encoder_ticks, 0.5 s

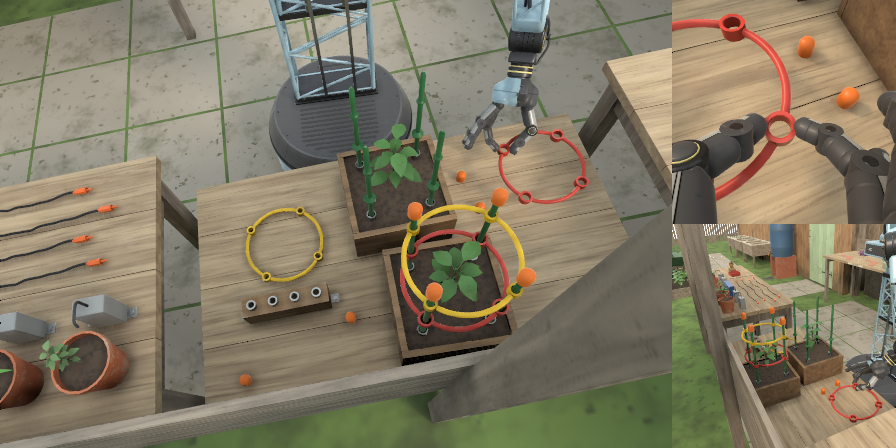R joints -50 91 12 82 -105 55 -103, 554 456 83, 68 -22 -70, -30 -95 1, 24, tips 0 -28 175, 30 93 177, 0 19 177, -30 98 175. Torso joints 753. Base. Camera 1237 57 1158, -43 -6 -90, 8 99 -11
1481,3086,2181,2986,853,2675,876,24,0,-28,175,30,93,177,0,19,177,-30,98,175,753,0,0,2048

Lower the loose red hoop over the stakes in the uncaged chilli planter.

1491,3028,2180,3072,840,2683,913,9,0,5,161,30,94,176,0,-27,149,-30,94,177,753,0,0,2048
